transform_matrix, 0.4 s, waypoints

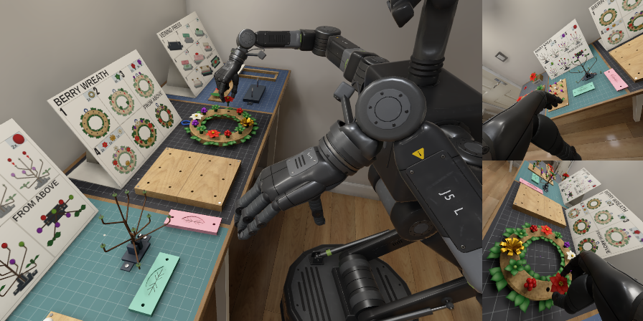R 482 -459 87, 0 0 -100, 74 67 0, 19, tips 15 23 124, 15 70 125, 6 45 63, -10 43 56, -22 41 51. L 401 336 272, 0 0 -100, -100 0 0, 96, tips 15 12 123, 21 -106 124, 4 -106 125, -13 -107 122, -28 -104 102. Base. Camera 480 663 633, -4 -80 -61, -100 4 2
right matrix: -0.669 0.744 0.004 0.482 0.744 0.669 0.000 -0.459 -0.002 0.003 -1.000 0.087; gripper: 0.019; thumb: 0.015 0.023 0.124; index: 0.015 0.070 0.125; middle: 0.006 0.045 0.063; ring: -0.010 0.043 0.056; little: -0.022 0.041 0.051
left matrix: 0.000 -1.000 -0.002 0.401 -1.000 0.000 0.001 0.336 -0.001 0.002 -1.000 0.272; gripper: 0.096; thumb: 0.015 0.012 0.123; index: 0.021 -0.106 0.124; middle: 0.004 -0.106 0.125; ring: -0.013 -0.107 0.122; little: -0.028 -0.104 0.102
base: 0.000 0.000 0.000

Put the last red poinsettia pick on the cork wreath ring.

right matrix: -0.669 0.743 0.004 0.482 0.743 0.669 0.001 -0.459 -0.002 0.004 -1.000 0.062; gripper: 0.005; thumb: 0.016 0.025 0.124; index: 0.015 0.068 0.125; middle: 0.006 0.043 0.068; ring: -0.010 0.042 0.059; little: -0.021 0.040 0.054
